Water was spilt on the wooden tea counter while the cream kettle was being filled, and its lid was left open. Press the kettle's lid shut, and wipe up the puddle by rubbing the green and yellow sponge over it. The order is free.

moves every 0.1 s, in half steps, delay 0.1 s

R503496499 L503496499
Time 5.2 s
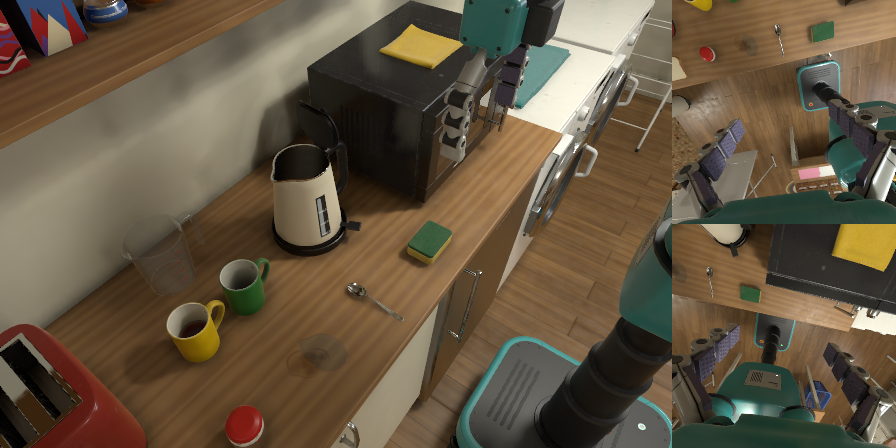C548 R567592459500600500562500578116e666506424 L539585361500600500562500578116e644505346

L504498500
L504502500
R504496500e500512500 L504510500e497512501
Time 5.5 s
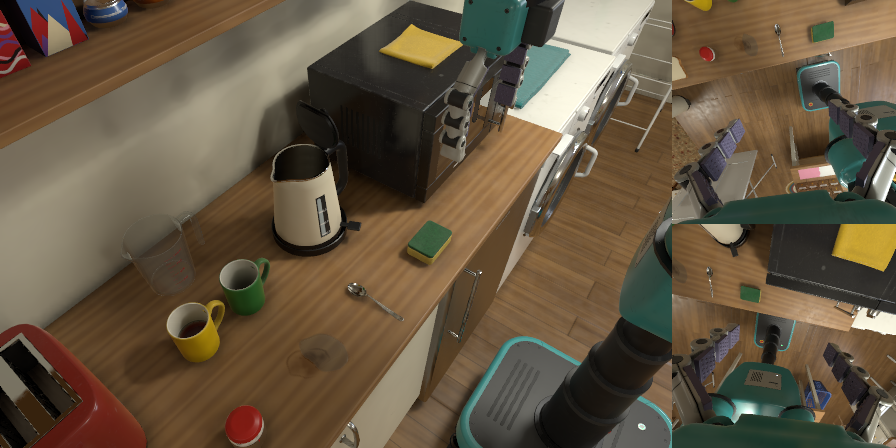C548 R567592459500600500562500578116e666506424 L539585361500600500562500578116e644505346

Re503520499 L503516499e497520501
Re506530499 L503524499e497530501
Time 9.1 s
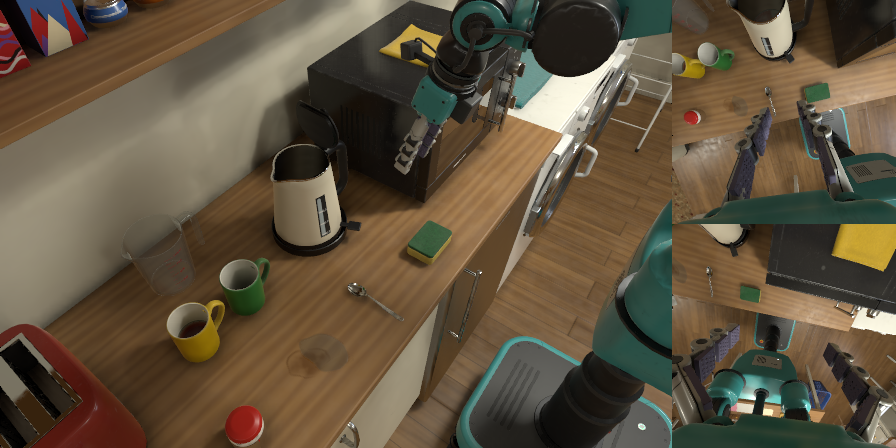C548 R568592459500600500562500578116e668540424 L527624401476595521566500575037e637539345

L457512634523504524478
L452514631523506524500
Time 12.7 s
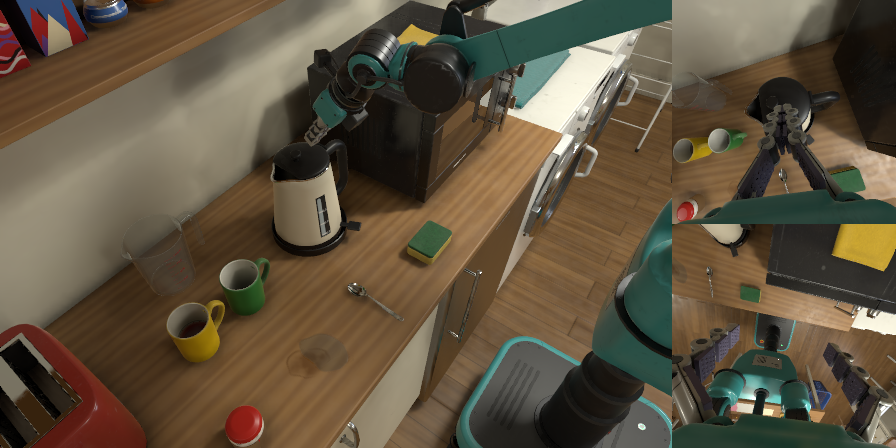C548 R567592459500600500562500578116e668540424 L484642434458582540569500573000e597546365

L486540481
L490532486
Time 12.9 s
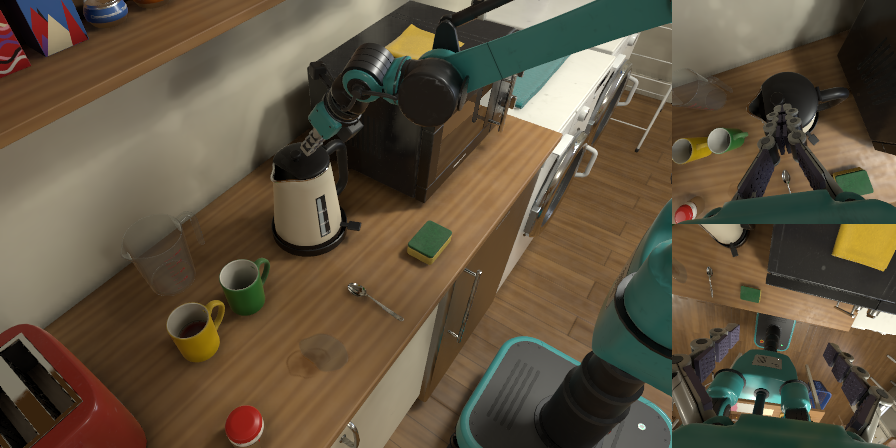C548 R567592459500600500562500578116e668540424 L482646432458582540569500573000e594548366

L494520491
hold
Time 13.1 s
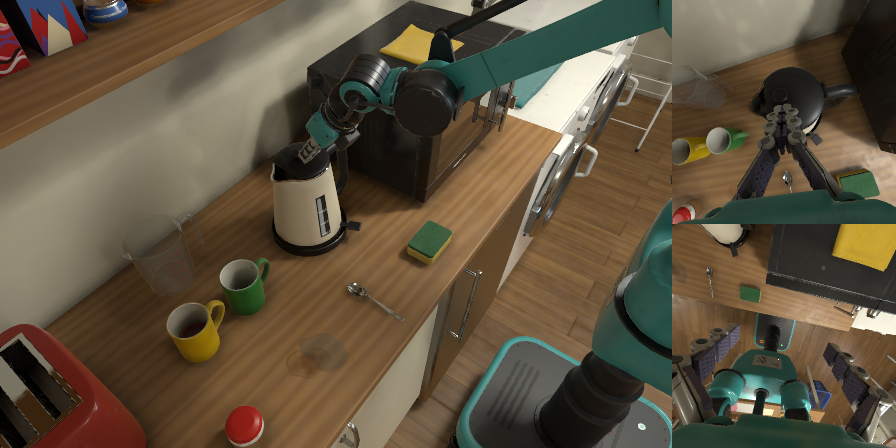C548 R567592459500600500562500578116e668540424 L481649431458582540569500573000e592549366

hold
hold
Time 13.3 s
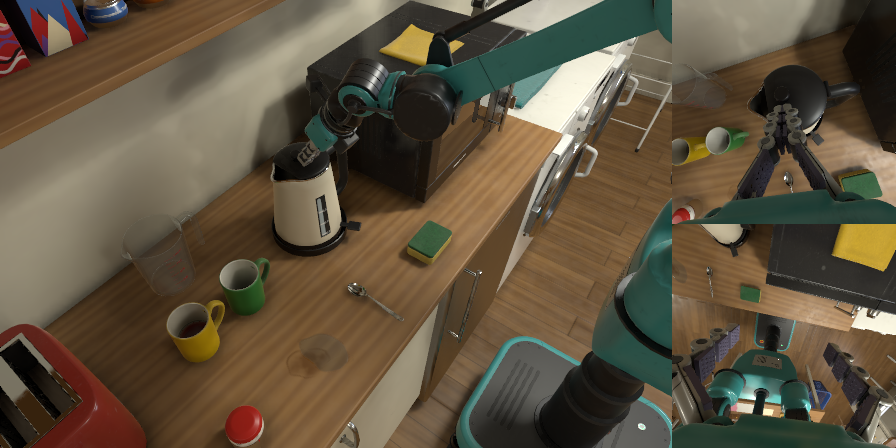C548 R567592459500600500562500578116e668540424 L481650431458582539569500573000e591549366

hold
hold
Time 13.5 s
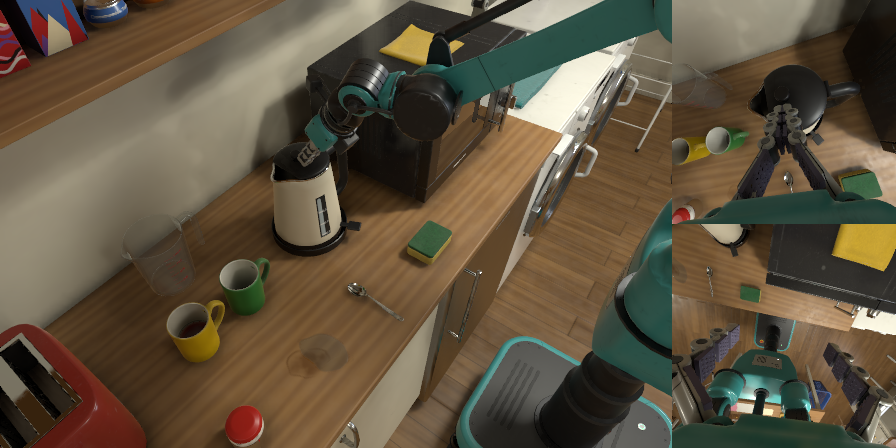C548 R568592459500600500562500578116e668540424 L481650431458582539569500573000e591549366

hold
L503494502
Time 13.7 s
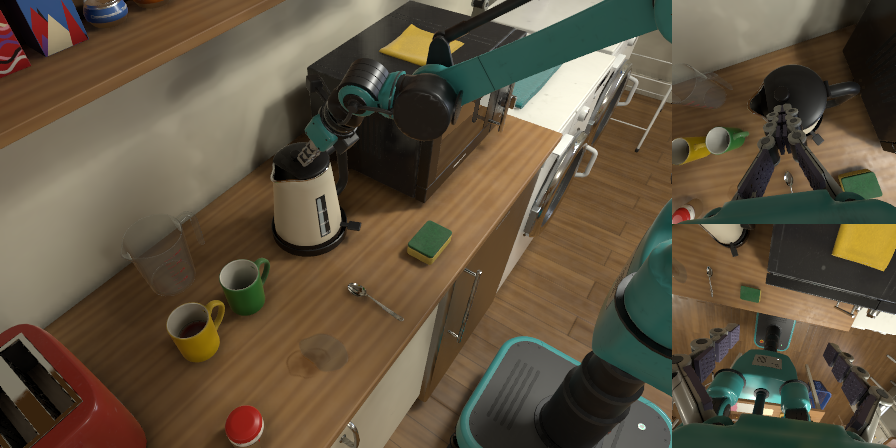C548 R567592459500600500562500578116e668540424 L481650431458582539569500573000e591549366

hold
hold
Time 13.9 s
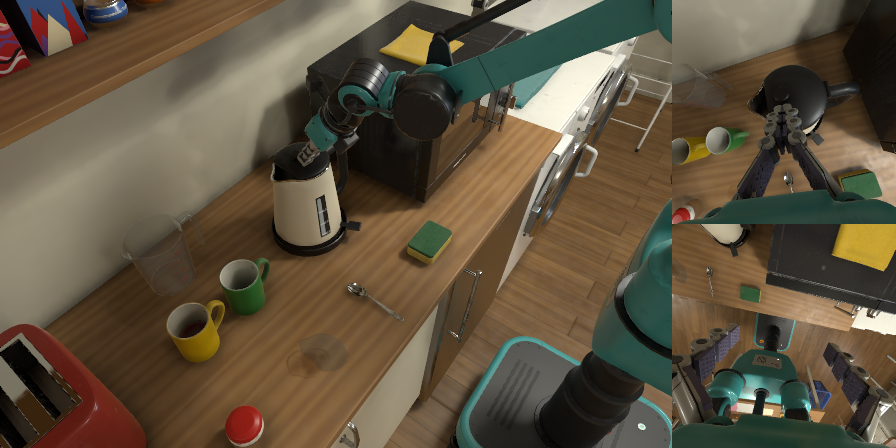C548 R567592459500600500562500578116e668540424 L481650431458582539569500573000e591549366

L504496500
hold
